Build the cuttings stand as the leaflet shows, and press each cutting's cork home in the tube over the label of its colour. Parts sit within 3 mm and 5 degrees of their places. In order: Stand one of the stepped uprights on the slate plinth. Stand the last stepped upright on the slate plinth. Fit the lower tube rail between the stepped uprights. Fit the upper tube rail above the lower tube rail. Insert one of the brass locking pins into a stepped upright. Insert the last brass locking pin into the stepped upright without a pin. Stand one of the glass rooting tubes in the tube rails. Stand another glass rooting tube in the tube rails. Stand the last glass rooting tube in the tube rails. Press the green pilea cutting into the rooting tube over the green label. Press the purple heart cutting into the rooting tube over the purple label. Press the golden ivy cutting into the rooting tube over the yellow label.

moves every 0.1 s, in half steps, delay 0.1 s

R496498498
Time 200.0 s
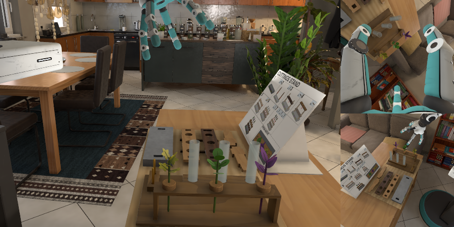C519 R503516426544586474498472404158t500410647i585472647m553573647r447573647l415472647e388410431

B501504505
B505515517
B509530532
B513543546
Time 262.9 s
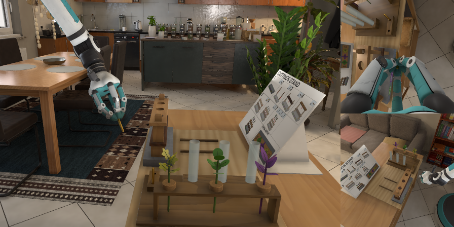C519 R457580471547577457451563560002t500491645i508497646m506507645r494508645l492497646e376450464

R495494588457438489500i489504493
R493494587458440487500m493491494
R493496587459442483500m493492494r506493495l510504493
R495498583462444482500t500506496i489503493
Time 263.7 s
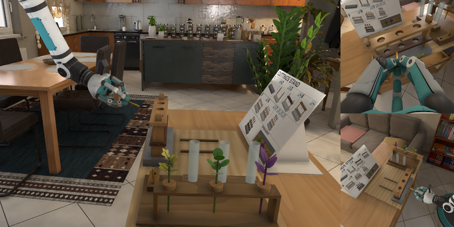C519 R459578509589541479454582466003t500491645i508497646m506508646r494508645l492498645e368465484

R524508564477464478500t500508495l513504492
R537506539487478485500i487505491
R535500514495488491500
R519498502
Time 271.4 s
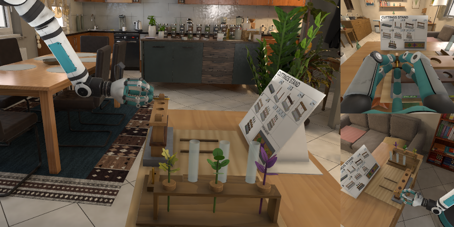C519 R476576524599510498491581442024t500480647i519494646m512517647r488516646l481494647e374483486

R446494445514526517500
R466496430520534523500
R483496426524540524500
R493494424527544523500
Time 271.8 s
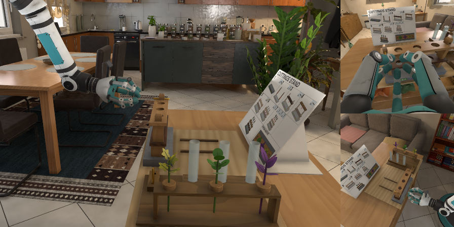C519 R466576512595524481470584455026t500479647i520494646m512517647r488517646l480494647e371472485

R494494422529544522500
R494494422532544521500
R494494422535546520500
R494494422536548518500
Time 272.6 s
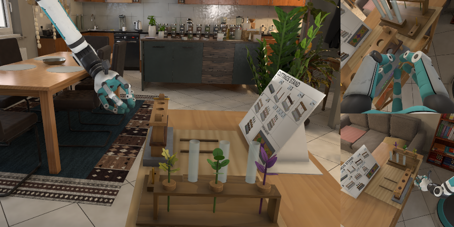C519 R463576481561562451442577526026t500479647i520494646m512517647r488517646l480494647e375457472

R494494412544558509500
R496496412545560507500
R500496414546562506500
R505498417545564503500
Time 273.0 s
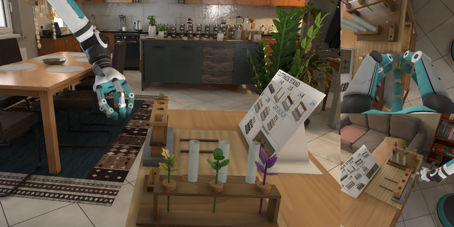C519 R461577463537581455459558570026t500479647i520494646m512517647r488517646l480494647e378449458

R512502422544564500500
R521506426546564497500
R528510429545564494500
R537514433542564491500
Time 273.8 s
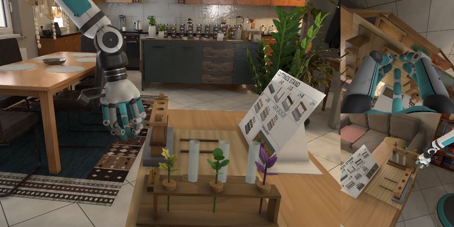C519 R473582434519598492546498589026t500479647i520494646m512517647r488517646l480494647e387450431

R564536448537558482500
R547542464524540487500
R526544481512522492500
R511528494
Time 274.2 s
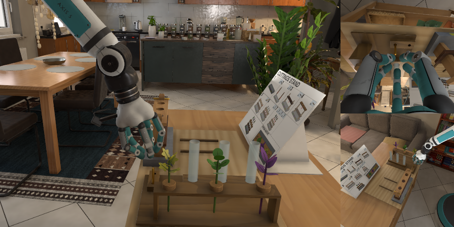C519 R486590424530595505575473560026t500479647i520494646m512517647r488517646l480494647e393459422

R501510498502502496500
R497498501501500498500
hold
hold
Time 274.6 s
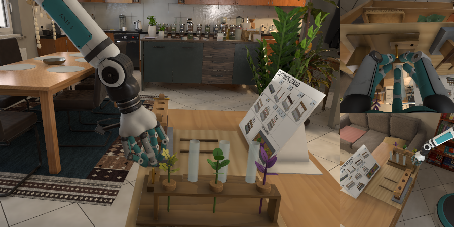C519 R487594423532594506577470556026t500479647i520494646m512517647r488517646l480494647e395462421

hold
hold
R498520499496502498500
R500540500494502499500
R502544501
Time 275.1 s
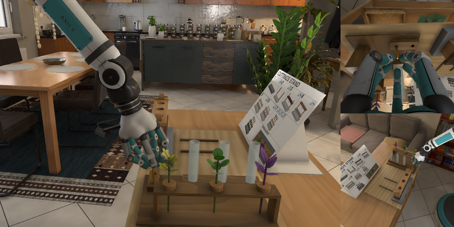C519 R487597424532594504578471556026t500479647i520494646m512517647r488517646l480494647e395464421

R503532499
R499516497
hold
R499498497
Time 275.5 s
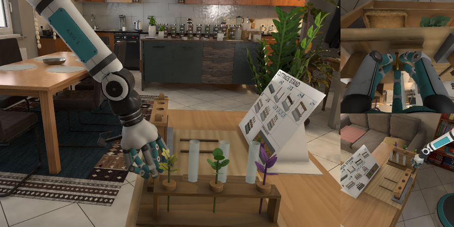C519 R488603424532595503578472556026t500479647i520494646m512517647r488517646l480494647e398470422

hold
Rt500502500i499500500m499498500r501499500l502501500
Rt500505500i496501500m497496500r503496500l505502500
Rm497496500
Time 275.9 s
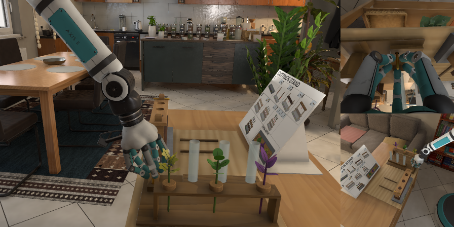C519 R488603424532595503578472556024t500480647i520494646m512516647r488517646l481494647e398470422

Rt500505500i496501500m497496500r503496500l506502500
Rt500505500i495501500m497495500r503496500l506501500
Rt500505500m497495500r503496500l506501500
Rt500504500i495502500m497496499r503496500l504501499
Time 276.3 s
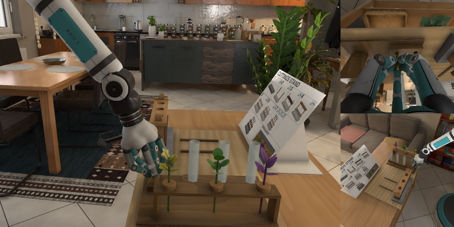C519 R488603424532595503578472556012t500487647i515495647m508511647r492512647l488496647e398470422

Rt500501499i498501499r501498499
Rt500506497i492503496m495493496r505493496l509503495
Rt500502500i498501500m499499500r501498500l502500500
Rt500502499i497501498m498497498r502498498l503501498
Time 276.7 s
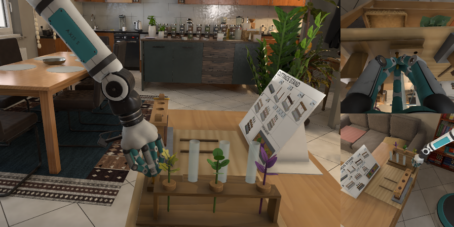C519 R488603424532595503578472556004t500490646i511497646m506508646r494508646l491497646e398470422

Rt500506497i493502496m494492494r505493495l509503495
Rt500509494i489504492m491489491r508489491l513505491
R498494499t500505497i495502497m495494495r504494496l507503495
R498480499m495494496r503495497l506502496
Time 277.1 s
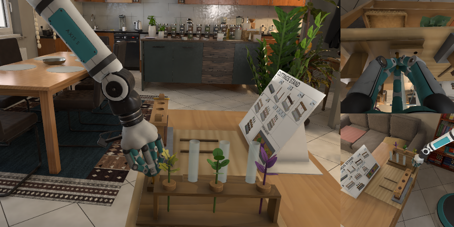C519 R488603424532595503578472556002t500491646i509497645m506508646r495508645l492497646e398470422

R499464497t500505497i494502497m494493495r504494496l508503495
R499454497i492502496m493492494r505493495l509503495
R497452497t500506496
R499452497l509503494
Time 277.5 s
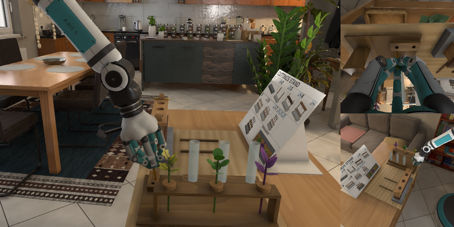C519 R488596424532595503578471556003t500491646i509497645m506508646r495507645l492497646e396465422

R499458497
R496476498i492503495m493491493r506493495l510503494
R498490499t500507496i491503494m493490493r506492494l511504494
Rt500508496i490503494
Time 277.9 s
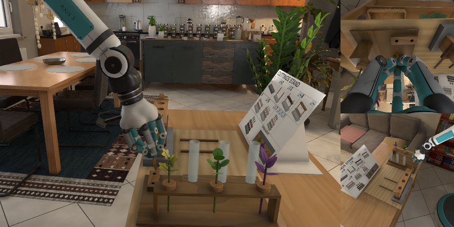C519 R488589423532595503578472556002t500491645i509497645m506508646r495507645l492497646e394460422

Rm492490493r506491494l511504493
Ri491503494r506492494
Rt500507496i491503495
Rt500506496i492503495m493491493r505493495l509503494 B498500500
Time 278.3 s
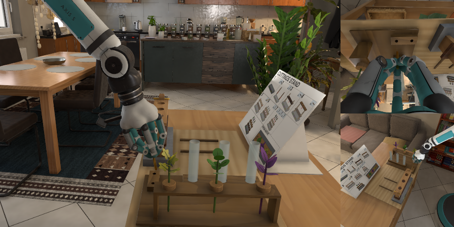C519 R488589424532595503578472556002t500491646i509497645m506508646r495507645l492498646e394460422

Ri493503496m493492494r505494496l508503495 B495499500
Rm494492494r504494496 B493498500
B492498500
Rr505493495l509503494 B492498500
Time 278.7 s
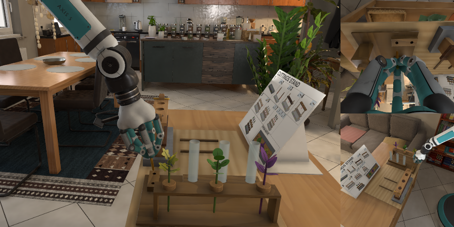C519 R486589423532595503578472556002t500491645i509497645m506508646r495507645l492497646e392460422

Ri492503495m493491493 B491498500
B490498500
Rt500507496 B490498500
Rr506493495l510504494 B490498501
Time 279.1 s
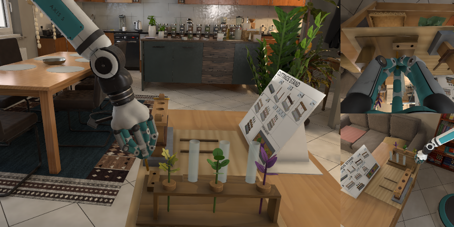C519 R482589422532595503578472556002t500491645i509497645m505508646r495507645l492497646e388460421

B491498501
B492498500
B493498500
B494499500
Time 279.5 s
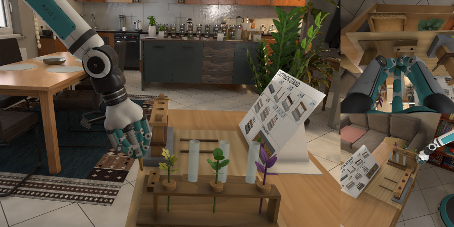C519 R478589422532595503577472556002t500491645i509497645m506508646r495507645l492498646e384460420

B496499500
B498500500
hold
hold
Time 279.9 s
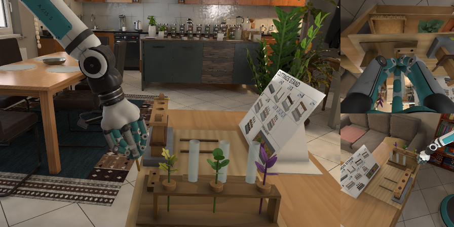C519 R477589422532595503577472556002t500491645i509497645m506508646r495507645l492498646e382460420

hold
hold
hold
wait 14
R490494507489484504500
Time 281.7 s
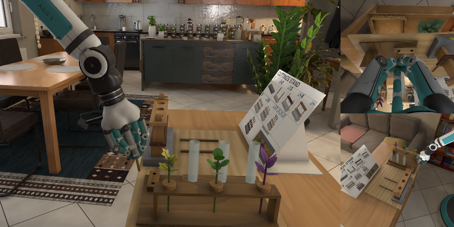C519 R477589422532595503577472556002t500491645i509497645m506508646r495507645l492498646e382460420

R482492516476466509500
R474490523466454513500t500508495i491503494m492490492r505492495l510503494
R470488526460448515500i491503495m492491493r505493496l509503495
R470488528456446515500i491503494m492490492r505493495l510503494
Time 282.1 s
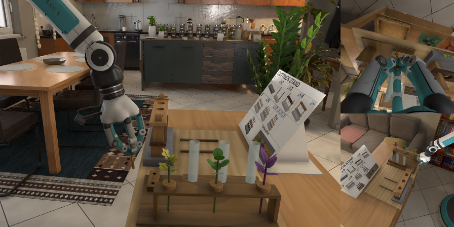C519 R472588426524597491557493582002t500491645i509497645m505508646r494507646l492497646e382459426

R470488528454444514500t500509494i489504493m491489491r507491493l512504492
R470490528452446513500t500510494i488504492m490487490r508490492l514505491
R468490527450446512500t500509495i489504493m491488491r507491493l512504492
R468492527448448512500t500511493i487505491m490486488r508489491l514505490
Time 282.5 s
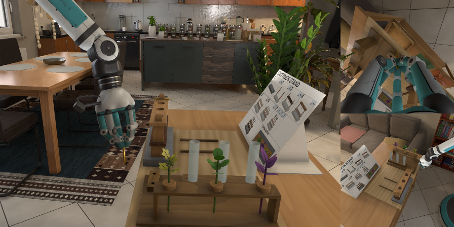C519 R467586431522593470525524594002t500491645i509497645m505508646r495507645l492497646e380458434

R469492525449448510500i486505491m489485488r509488491l515505490
R469492525449448510500r508489491
R469492525447448509500
R469492525447448506500t500510494i488504492m491487490r507490493l513505492
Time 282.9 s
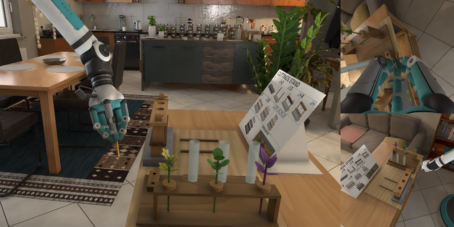C519 R461584436531580448486558580001t500491645i509497645m505508645r495507645l492497645e378458445

R469494523449448505500t500509495i489504493m492488491r506492494l511505493
R474494523450450503500t500508495i491504494m493489492r506493495l510504494
R478494525451450502500
R482496525453450501500t500509495i490504494m492488491r507491494l511505493
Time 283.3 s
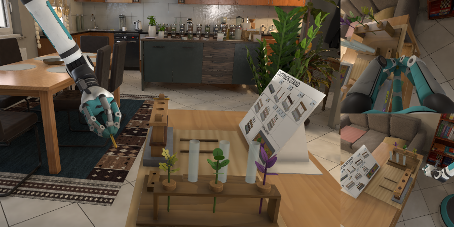C519 R456582442553557437456582537002t500491645i509497645m505508646r495507645l492497646e374461457

R485496524456452500500t499510494i488504493m491487490r508490493l513505492
R488496525460452497500t499511493i487505491m490485488r509489491l514505490
R493496525462452496500t499507496i492503495m494490493r505494495l509503495
R497496525466454493500t499508495i491504494m493489492r506493494l510504494
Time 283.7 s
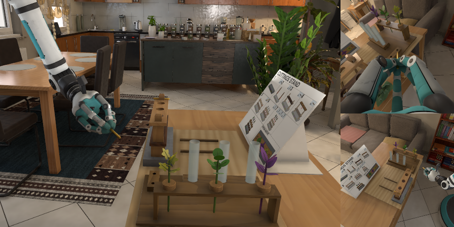C519 R455581448572540443451587499002t500491645i509497645m505508646r495507645l492498645e373463461

R501496527468456492500t499509495i489504493m492488491r507492494l511504493
R503498528471456491500t499510494i488505492m491486490r508491493l513505492
R505498528476456489500
R509498528479456488500m491487490l512504492
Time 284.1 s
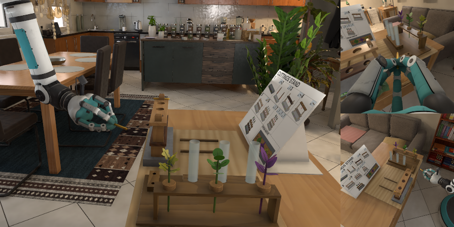C519 R457580456591523465463584461002t500491645i509497645m505508646r495507645l492498646e374468462

R507498528482458487500t499509494m492487490r507491493
R509498528486460487500
R512498526491462487500i489504493m492487491l511504493
R526496516493472490500i488505492m492486490
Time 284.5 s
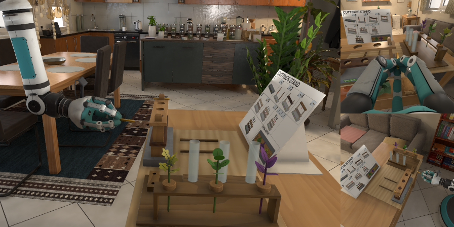C519 R459580462598514488482581445002t500491645i509497645m505508646r495507645l492498646e377471460

R536496508496484494500t499510494m491485489r508490492l513504491
R525498503t499508495i490505493m493487491r506492494l510504493
R507498499t499507496i491504494m494488492r505493495l509503494
R499496497501500498500i492504495m494489492r505494496l508503495
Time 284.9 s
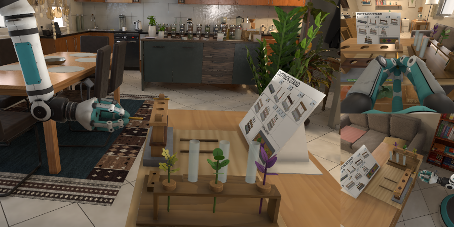C519 R465580464599510498491580441002t500491645i509497645m505508646r495507645l492498645e380475456

Rt499507496
Rt499507496
R501498498
R509498500499500497500
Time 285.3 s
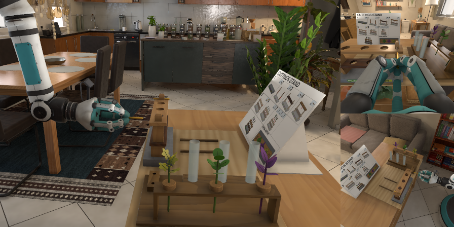C519 R465580464600510498491581441002t500491645i509497645m505508646r495507645l492498646e380475456

R518500499500502496500
R525502498501502494500
R525500498
R525498498
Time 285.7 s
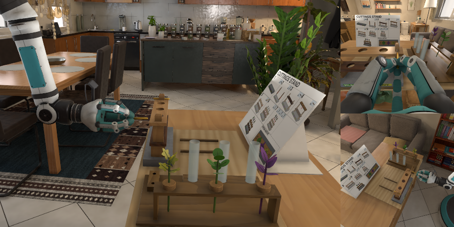C519 R469581464600506497493581441002t500491645i509497645m505508646r495507645l492498646e381478455

R525500498
R525500498
R525498498
R525496498
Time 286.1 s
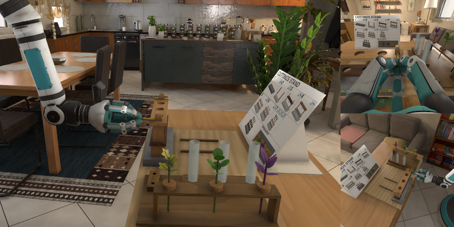C519 R475581464600506497493581441002t500491645i509497645m505508646r495507645l492498646e383480454

R523498497
R512498497
hold
hold
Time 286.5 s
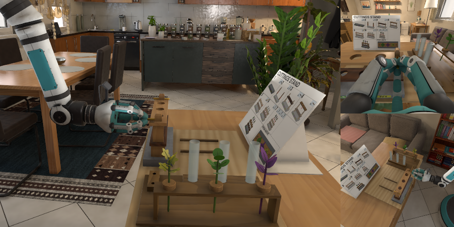C519 R479581464600506497493581441002t500491645i509497645m505508646r495507645l492498646e383482453

R498498499
Rt500505497i494504496m496491495r504496497l506502497
Rt500502499i498501499m499497498r501498499l502501499
Rt500499500i501500500m500501500r500501500l500500499
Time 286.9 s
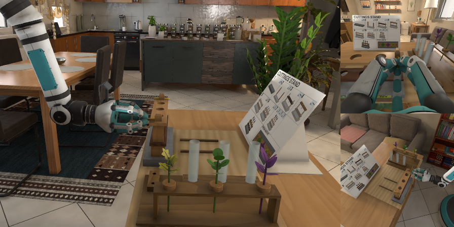C519 R479581464600506497493581441002t500491645i510497645m506508646r495507646l492498646e383482453

Rl499500500
Rt500499500m500500499r499501500
Ri501500500m501500500l499500500
Rt500497500i503499500m502502500r498502500l497499500
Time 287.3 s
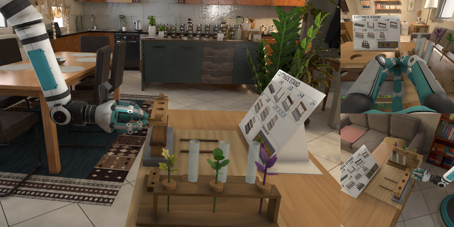C519 R479581464600506497493581441006t500489646i511496646m506510646r494509646l491498646e383482453

Rt500493500i508497500m505506500r496506500l492497500
Rt500492500r495506500l492497500
Rt500494501i505499501r496505501
Rm502502501l496498501
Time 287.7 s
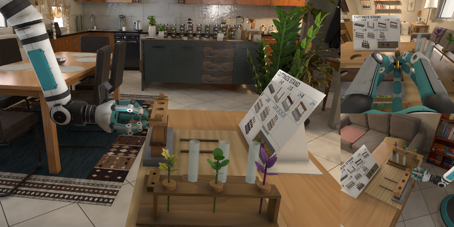C519 R479581464600506497493581441019t500482646i518494645m510515646r490514646l484495646e383482453

hold
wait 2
R475498497
R455494497
R463478499
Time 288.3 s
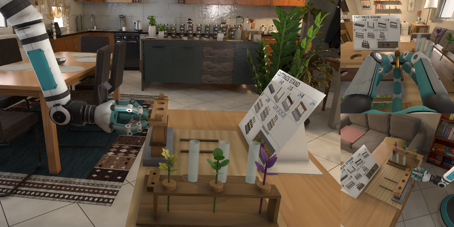C519 R478581464600506497493581441023t500480647i519494646m512516647r489515647l481494647e383481453

R486466498
R506474496
R517488497
R521496497
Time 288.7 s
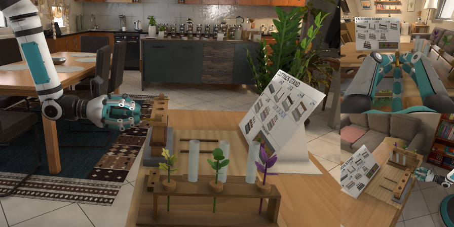C519 R474576464600506497493581441023t500480647i519494646m512516647r489515647l481494647e382476453

R519498498
R516496499
R513496500
R508498497
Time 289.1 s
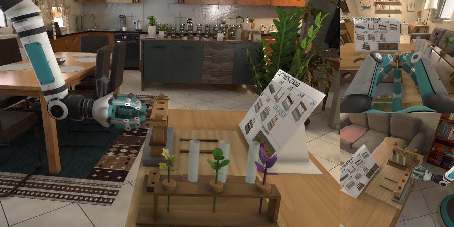C519 R478576464600506497493581441023t500480647i519494646m512516647r489515647l481494647e382477452

hold
hold
R498496499
R494496499
